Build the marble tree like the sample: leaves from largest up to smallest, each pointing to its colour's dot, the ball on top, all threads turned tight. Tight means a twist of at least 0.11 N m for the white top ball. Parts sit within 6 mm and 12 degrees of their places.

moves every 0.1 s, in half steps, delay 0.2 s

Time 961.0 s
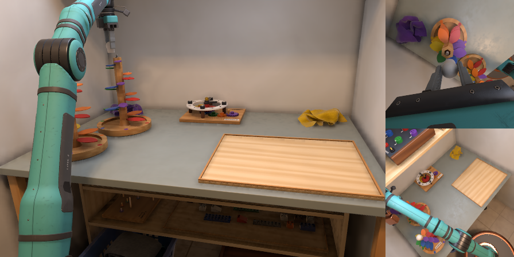C518 R410520604500600500557500418036

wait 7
R516496510
R530496521502500498500
R532504521
R522512513
R508514500
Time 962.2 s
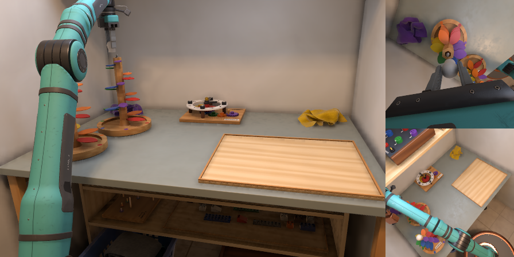C518 R412520605500600500557500418036

R501514496
R501514496
R500512498
R500512498
R502514498
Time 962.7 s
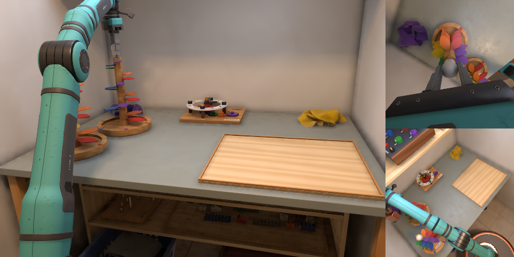C518 R415523607500600501557501418036

R502516500
hold
hold
R502506502
R502496502
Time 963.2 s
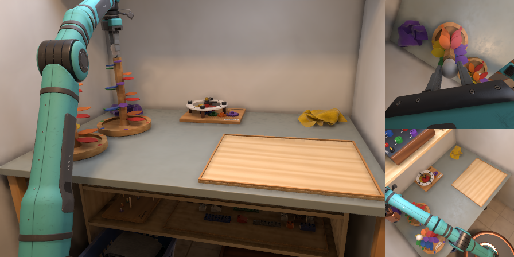C518 R414523606500600501557501418036

R502486500
R499474496
R483472482500502500500
R469480473
R471492475
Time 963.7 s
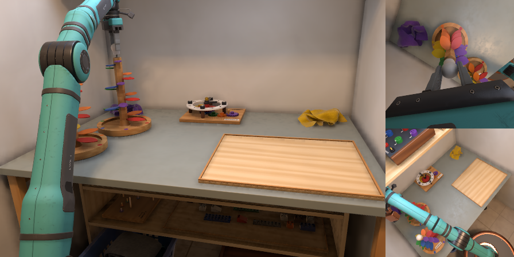C518 R415522607500600501557500418036

hold
hold
R500498498
hold
hold
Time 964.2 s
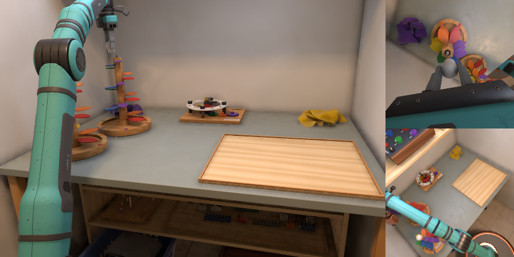C518 R410520604501600500556500417036

hold
hold
R501496496
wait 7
R520498511
R536500522
R538506523
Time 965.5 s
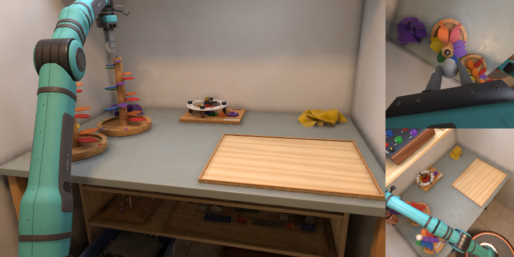C518 R410520604501600500556500417036

R524514513
R508514500
R499512496
R500514498
R500512498
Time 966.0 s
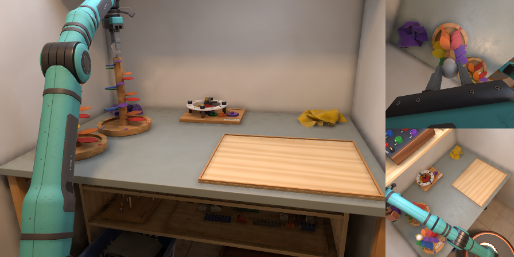C518 R415522607500600500556500417036

R500512498
R500508498
R500504498
hold
hold
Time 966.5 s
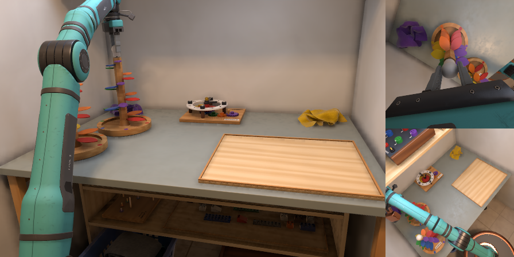C518 R415524607501600500556500417036

R501502496500544502500
R501502496500590502500
R501502496502628502500
R501502496502638500500
R501502496502640500500
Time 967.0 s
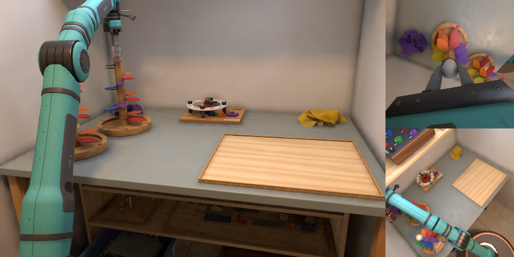C518 R415525607500600500531500405036

R501502496502640500500
R500502498502640500500
R501502496500640500500
R501502496500640500500
R501502496500640498500
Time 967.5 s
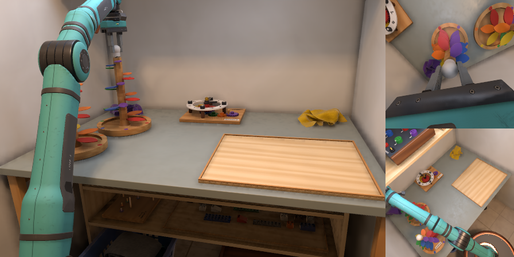C518 R415525607500600500436500423036

R501502496500640498500
R501502496500642498500
R501502496500642498500
R501502496500642500500
R501502496500640500500
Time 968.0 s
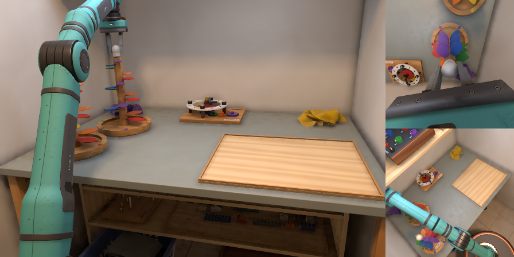C518 R415525607500600500401500513036

R501502496498640498500
R501502496498640500500
R500502498498640500500
R501502496498640500500
R501502496498640500500
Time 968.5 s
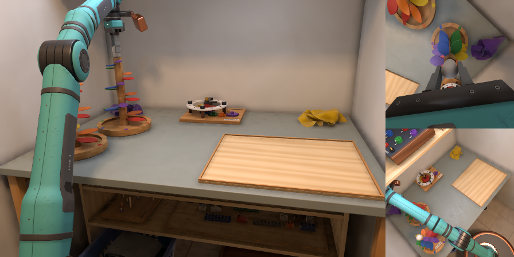C518 R415525607499600500458499591036

R501502496498634500500
R501502496498596500500
R499502496498552500500
R499502496498518500500
hold
